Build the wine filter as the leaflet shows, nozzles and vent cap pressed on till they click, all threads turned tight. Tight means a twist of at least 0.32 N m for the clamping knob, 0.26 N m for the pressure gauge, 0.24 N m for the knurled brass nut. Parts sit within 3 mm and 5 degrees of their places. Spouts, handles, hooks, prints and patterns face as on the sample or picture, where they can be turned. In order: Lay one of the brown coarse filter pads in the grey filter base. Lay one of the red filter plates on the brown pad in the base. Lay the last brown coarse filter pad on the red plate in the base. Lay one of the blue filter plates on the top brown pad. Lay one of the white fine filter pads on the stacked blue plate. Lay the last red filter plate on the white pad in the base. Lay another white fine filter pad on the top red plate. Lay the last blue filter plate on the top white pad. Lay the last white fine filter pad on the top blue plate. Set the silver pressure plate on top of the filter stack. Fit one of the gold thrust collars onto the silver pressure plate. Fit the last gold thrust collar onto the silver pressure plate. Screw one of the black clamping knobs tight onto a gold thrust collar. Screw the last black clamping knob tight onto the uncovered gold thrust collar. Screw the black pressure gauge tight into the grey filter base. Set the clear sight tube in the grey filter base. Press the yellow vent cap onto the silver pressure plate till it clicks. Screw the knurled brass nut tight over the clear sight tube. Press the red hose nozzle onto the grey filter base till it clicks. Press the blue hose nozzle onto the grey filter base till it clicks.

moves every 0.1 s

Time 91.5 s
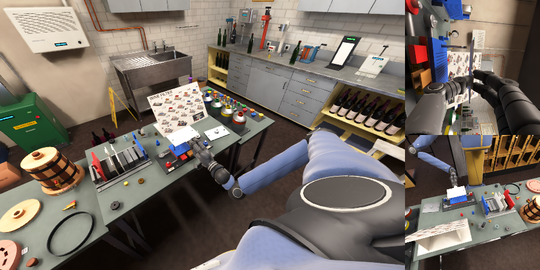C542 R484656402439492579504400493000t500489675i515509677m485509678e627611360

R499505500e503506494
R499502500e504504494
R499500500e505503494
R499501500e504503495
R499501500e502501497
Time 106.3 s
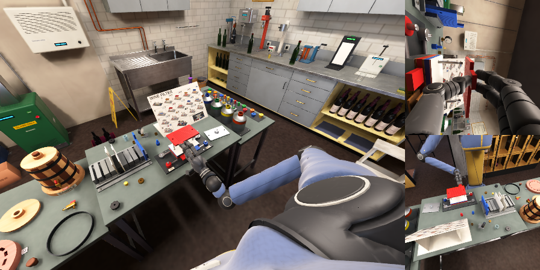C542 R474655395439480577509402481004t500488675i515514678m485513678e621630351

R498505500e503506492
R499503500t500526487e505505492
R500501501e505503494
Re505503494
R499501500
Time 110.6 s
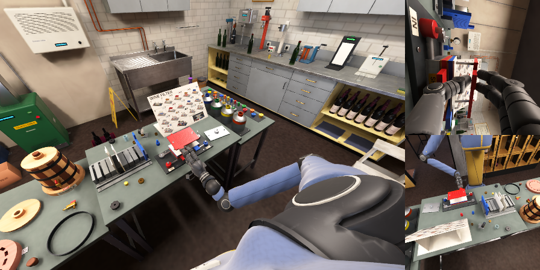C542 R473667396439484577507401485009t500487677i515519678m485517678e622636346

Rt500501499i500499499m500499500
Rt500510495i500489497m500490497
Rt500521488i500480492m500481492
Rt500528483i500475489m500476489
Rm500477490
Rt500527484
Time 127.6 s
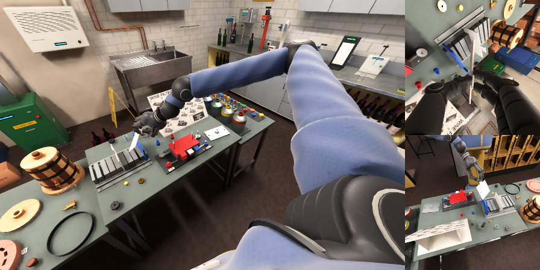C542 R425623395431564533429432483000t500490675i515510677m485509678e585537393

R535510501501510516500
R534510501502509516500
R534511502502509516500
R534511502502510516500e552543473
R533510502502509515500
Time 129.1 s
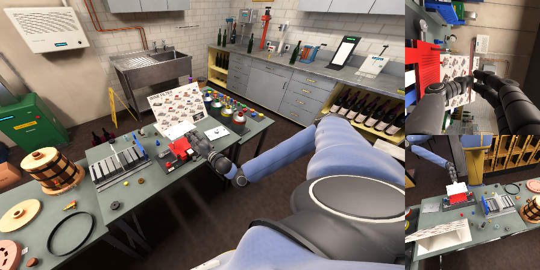C542 R482643402435499576499400497000t500490675i515510677m485509678e630595365

R512525500503505508500e486528499
R504525499502503504500e491526495
R499522498e497522492
R498512498e500513494
hold
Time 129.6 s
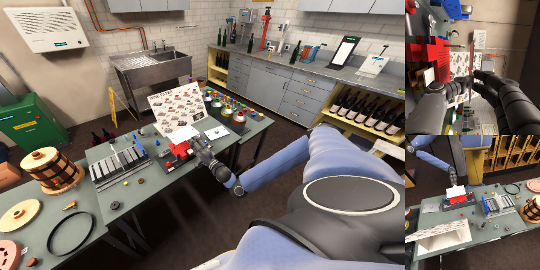C542 R485653402438494579504400495000t500490675i515510677m485509678e627606363

hold
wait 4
R499498499
hold
hold
hold
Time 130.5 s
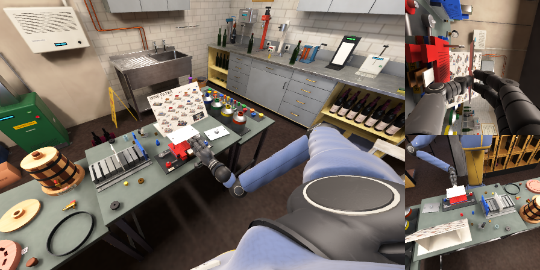C542 R484653402438494579504400495000t500490675i515510677m485509678e626606363

R499502498501500500500
R498506498e502507495
R498508498501500499500e503509492
R499507498e503507493
R499504499e504505494
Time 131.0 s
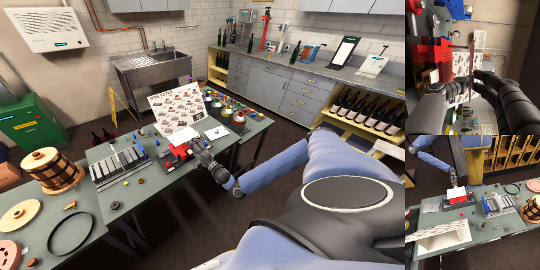C542 R484657402438493579503400494000t500490675i515510677m485509678e627611360

R498502500t500527485i500476487e505504494
R499500500e505503495
R499500500e505502495
R499501500
R500502499
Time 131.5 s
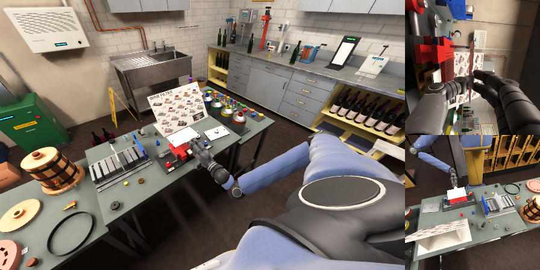C542 R484658403438494578503400494000t500490676i515509677m485509678e628613358

R500502498
R499502498
hold
hold
hold
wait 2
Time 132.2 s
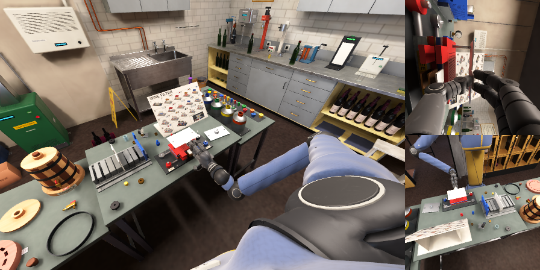C542 R484660403438494578503400494000t500490676i515509677m485509678e628614358

R500507499498500498500
R500514499496500497500
R499513499494500496500
R499511499493500494500
R499508499493500494500
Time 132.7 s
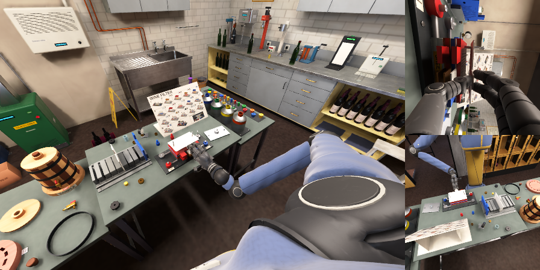C542 R484667403439506579495400504000t500490676i515509677m485509678e629612358

R499505499493499495500t500520489i500482491m500482491
R499502499t500507497i500494497m500493497
Rt500499500i500501500m500501500
Rt500498500i500502500m500502500
Rt500498500i500502500m500503500
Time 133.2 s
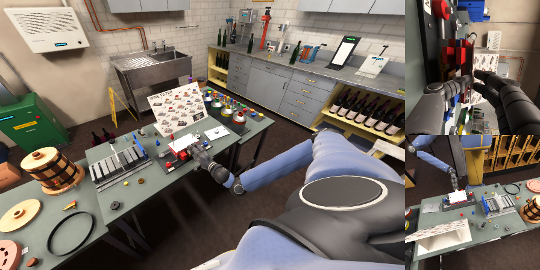C542 R483668403438512578492401509002t500487676i515512677m485512678e630609358

hold
Ri500501500m500501500
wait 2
R503498495
R506498491
R507499489
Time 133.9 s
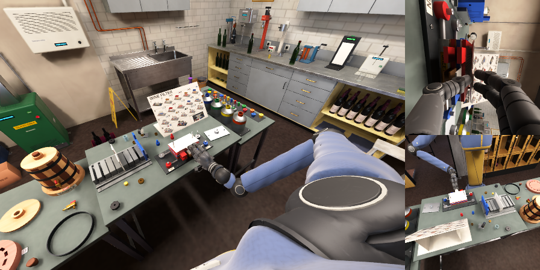C542 R485668401438512578492401509004t500487676i515513678m485513678e632609357

R507498489e504497498
R509496486e506495497
R511491483
R509476487t500499500m500501500
R501461494500499499500t500495500i500504500m500504500
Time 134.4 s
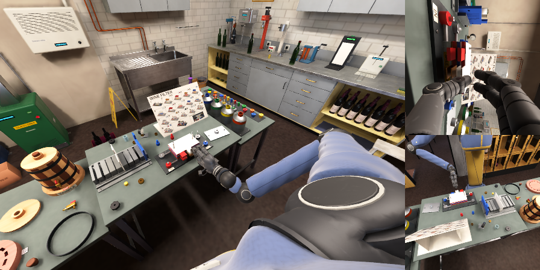C542 R490663395438512578492401509004t500486676i515513678m485513678e636606355

R486459501499495494500t500493500i500507500m500506500
R473466506499490489500
R468475509499488486500
R468483509498487485500m500502500e505458511
R469487509498487486500
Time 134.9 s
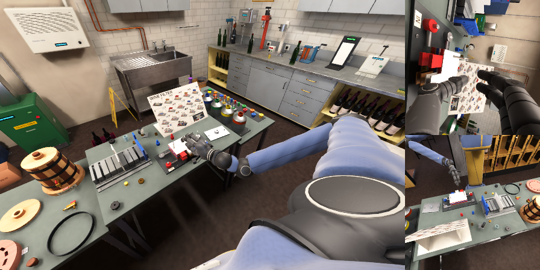C542 R477648398431526567472404508017t500480676i515519678m485519678e639589359

R469489509498487485500
R469491509498487485500
R469492509498487485500
R469492510497487485500
R468492511497487484500
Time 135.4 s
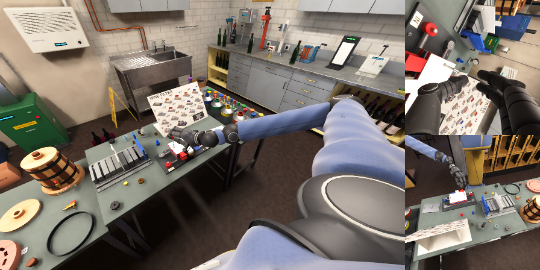C542 R459643404427547549447415501018t500479676i515520678m485520678e631576370

R467491511498488484500e462476531
R467491510498488484500
R467491510498488484500
R467492510498488484500
R467492509498488484500
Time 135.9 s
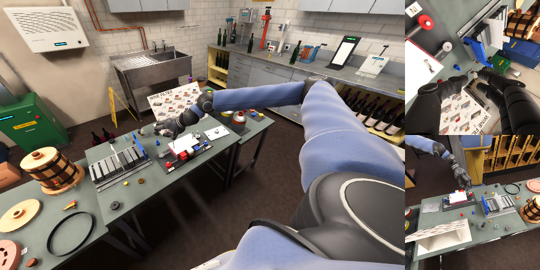C542 R441640410434568531426433489018t500479676i515520678m485520678e607565386

R466492509498488484500
R466491509498488485500e440474521
R466491510498488485500
R466492510499488484500
R466493509499489484500
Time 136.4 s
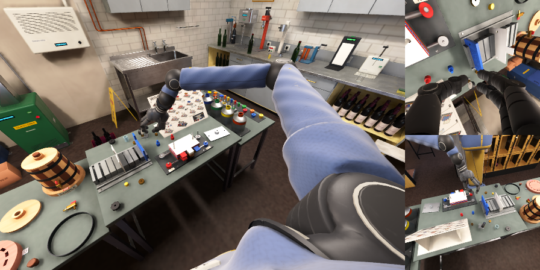C542 R424638415451586514415455472018t500479676i515520678m485520678e573552397

R465491509499489485500
R465492509499488485500e428476503
R466493509499488485500e425475498
R467494509499489486500e422477493
R468496508499489486500e424483489
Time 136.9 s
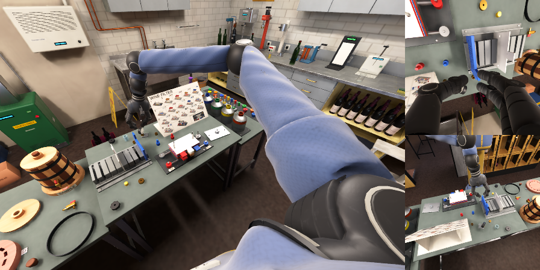C542 R406634421474597501415477453018t500479676i515520678m485520678e533537398

R470499507500490487500e424488485
R472504507500491488500e424488480
R475517506500492489500e428490476
R481527504500493492500e438495477
R490527502501496496500e464502486
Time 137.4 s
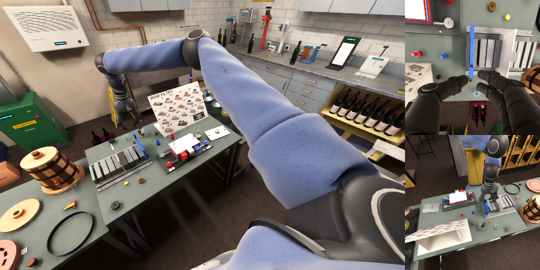C542 R392641425495600496421493439018t500479676i515520678m485520678e496530387

R498521500
R502511499
hold
hold
hold
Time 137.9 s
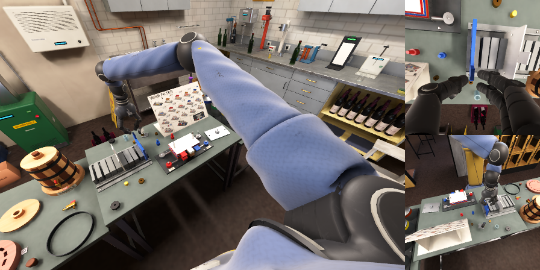C542 R392647425496600497421494438018t500479676i515520678m485520678e493532386

hold
hold
hold
hold
hold
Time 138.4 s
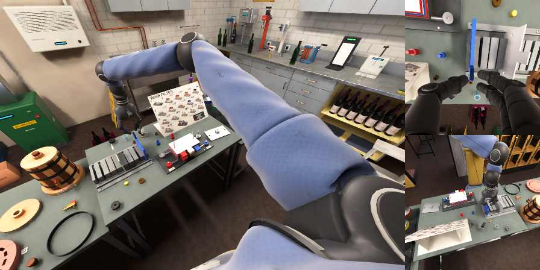C542 R392647425496600497421495438018t500479676i515520678m485520678e494532387

R501499498
hold
hold
R500506498
R501513497
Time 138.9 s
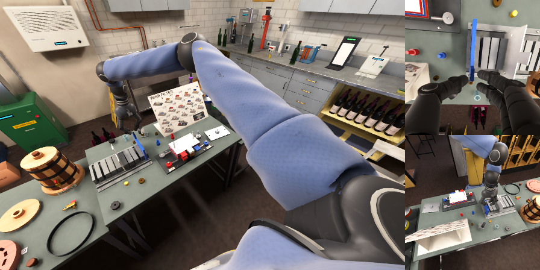C542 R392648425496600497421495438018t500479676i515520678m485520678e494533387

R501514497
R500510498
R500509498
R500509498
R500505498
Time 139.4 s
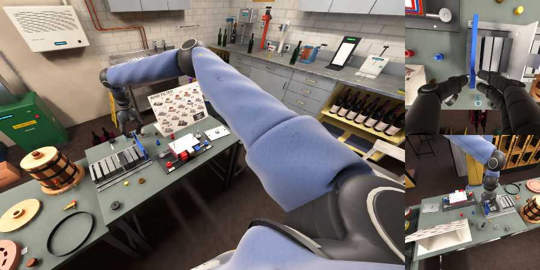C542 R392655425496600497421495438018t500479676i515520678m485520678e494537387

hold
hold
Rt500503500i500497500m500496500
Ri500496500
Rt500504500m500496500
Rt500504500i500496500m500495500
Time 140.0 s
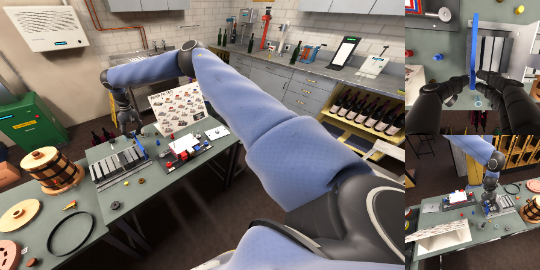C542 R392656425496600497421495438012t500482676i515516678m485516678e494538388

Ri500496500
Rt500504500i500496500m500495500
Rt500499500i500501500m500499500
Rt500511495i500493497m500491496
Rt500522489i500484493m500483492
Rt500529483i500478489m500477488
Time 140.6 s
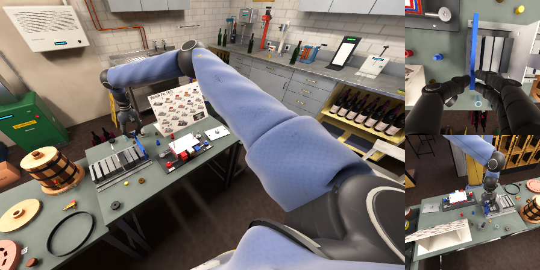C542 R392656425496600497421495438004t500487675i515513677m485512677e494538387

Rt500528485
Ri500478490m500477489
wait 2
R500488499
R500478499
R500473498
R500471497e495486496
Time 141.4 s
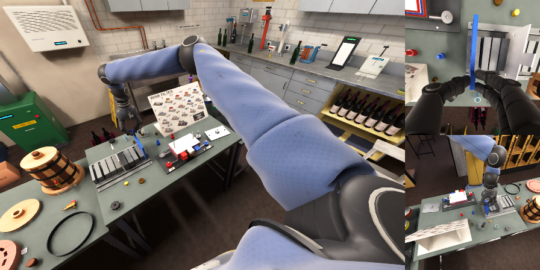C542 R393649425495600497422494438004t500486675i515513677m485512677e495534387

R500465498500501499500e493481494
R501461498500501500500e497475494
R510465497500503504500e524481505
R521471496501506509500e552489516
R528482496501508512500
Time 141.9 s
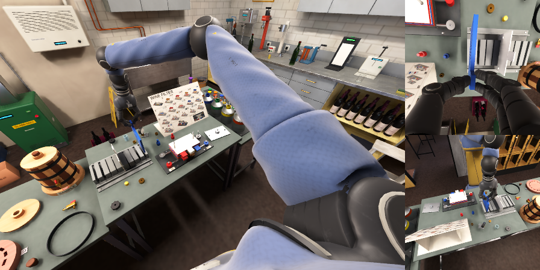C542 R397631424488599499419490442004t500487675i515513677m485512677e510521390

R528492495500508513500
R526499495500508514500
R526502494500509514500
R529502493500509515500
R531501493501509516500e575526504
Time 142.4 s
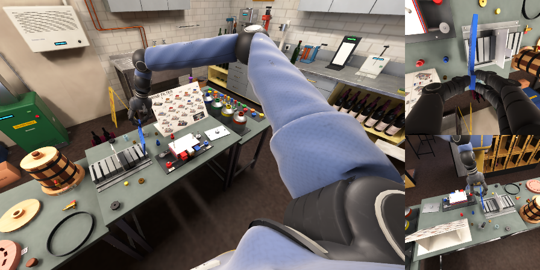C542 R411630422463593505416469456004t500487675i515513677m485512677e548530397

R532502493501509516500e575526499
R531502493501510516500e572528495
R531503493501510516500
R530503494501509517500
R530503494501509517500
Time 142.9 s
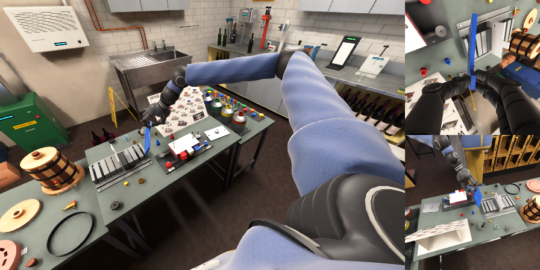C542 R428632420439578518422446470004t500487675i515513677m485513678e586544394

R531503494501509516500
R531503493501509516500
R530502493501509517500e556526474
R529502493501510517500
R529503493501510517500
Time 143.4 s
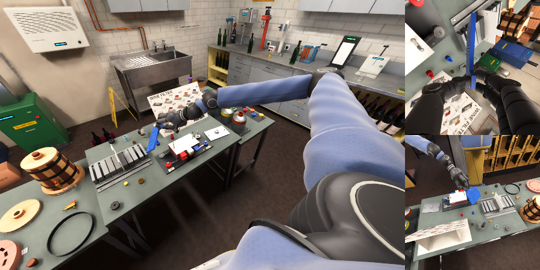C542 R444634417424556533436425482004t500487675i515513677m485513678e616559381

R530504494501509517500
R530503494502509517500
R529503493502510517500
R529503494502510517500
R528503494502510517500
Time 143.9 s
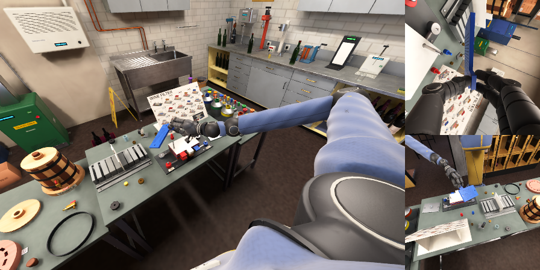C542 R461636415419531549459410489004t500487675i515513677m485513678e635571367

R528503494502510517500e514519485
R528504494502510517500t500526487i500477489m500475488e509519489
R528504495503510517500e504522492
R528504494503510517500
R527504494503510517500
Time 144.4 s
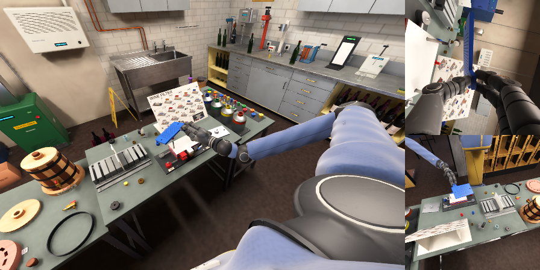C542 R478638413424506565485401492004t500487675i515513678m485514678e640582361

R527505494502510517500
R526508495502510517500
R524513495503510516500
R518519495503508513500e481535503
R510523496502505509500e483530502
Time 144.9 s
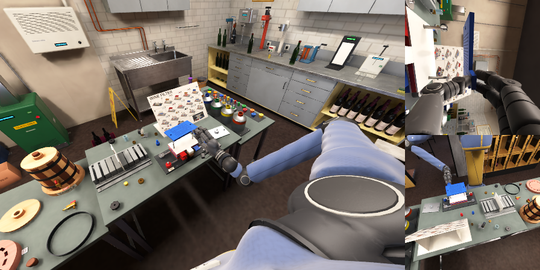C542 R493644411437485576510401489004t500487675i515513678m485514678e635597360

R502524497501503505500e489529496
R498519498t500525487m500474486e495523493
R498509498
hold
hold
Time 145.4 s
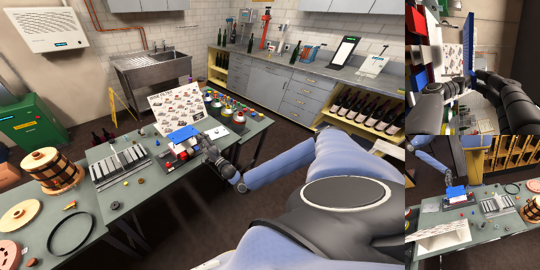C542 R494652411440482578514402488004t500487675i515513678m485514678e632606358

hold
hold
R499498498501500501500
hold
R499499498
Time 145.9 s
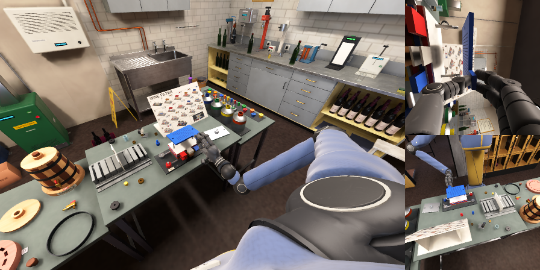C542 R494652410440482578514402487004t500487675i515513678m485514678e632607358

R498503498501500501500
R498506497502500502500e498512495
R498507497503500502500e499516492
R499506498e499513493
R498503499e501508495
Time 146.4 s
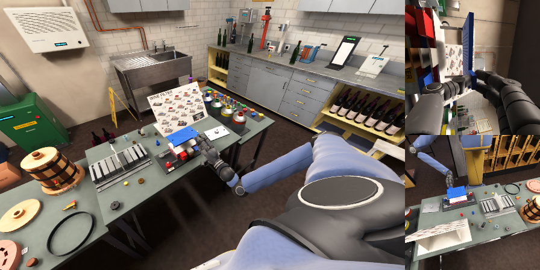C542 R493656410440479577515402485004t500487675i515513678m485514678e631612356

R499501500501500501500e502505495
R499500501e503505495
R499501501t500524488i500477488m500473486e503505494
R500502500e503505494
R500503498e503505494
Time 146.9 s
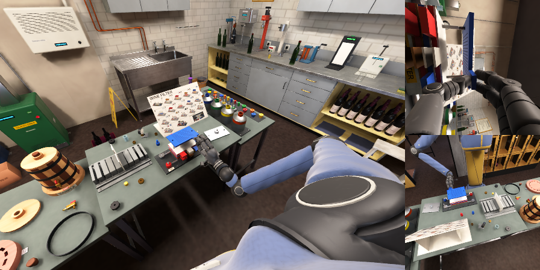C542 R493658411440478577516402484004t500487675i515513678m485514678e632616353

R499503498e503507494
R499503499e502506495
hold
R500498499
hold
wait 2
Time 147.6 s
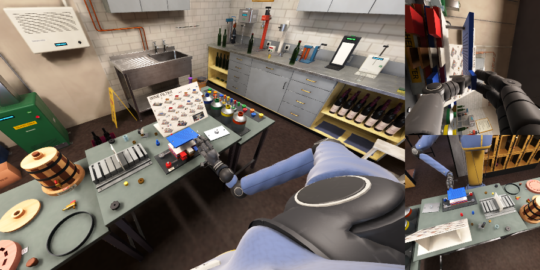C542 R493659411440478577516402484004t500487675i515513678m485514678e632618351

R500504498498500499500
R500510499496500497500
R499510499493500494500
R499507498491500493500
R498506498490499492500
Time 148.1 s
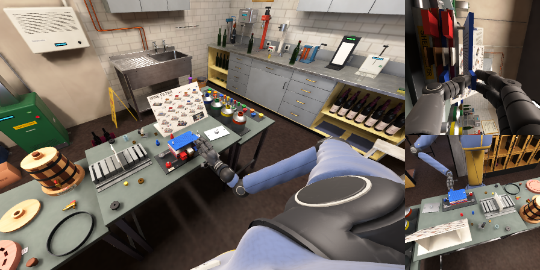C542 R493665411439491579507400494004t500487675i515513677m485514678e635614351

R499505499490499492500
R500503499492500494500
R499502499494500495500t500518492i500482492m500479490
R499501499t500507497i500494498m500493497
R499499499499499499500t500500499i500501500m500501500
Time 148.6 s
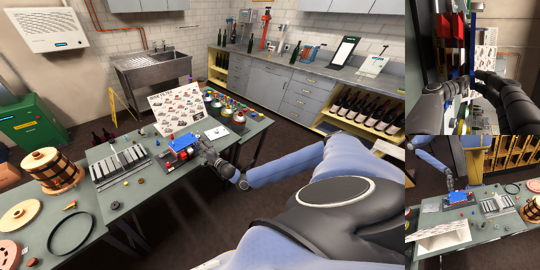C542 R493668411439508579497400507005t500486676i515512677m485513678e639607351

Rt500499499i500503500m500503500
Rt500499499i500503500m500503500
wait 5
Rt500502499
R499498499
hold
